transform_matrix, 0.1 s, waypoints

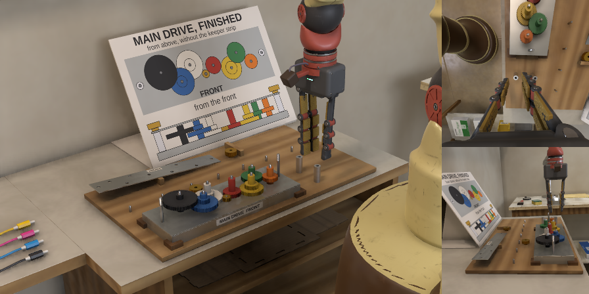R 428 -302 93, 0 0 -100, 97 -23 0, 31. Camera -222 885 732, 54 -72 -43, -81 -59 -3
matrix: 0.231 0.973 -0.002 0.428 0.973 -0.231 0.001 -0.302 0.000 -0.002 -1.000 0.093; gripper: 0.031

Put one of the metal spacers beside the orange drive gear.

matrix: 0.228 0.974 0.002 0.427 0.974 -0.228 0.006 -0.303 0.006 0.000 -1.000 0.081
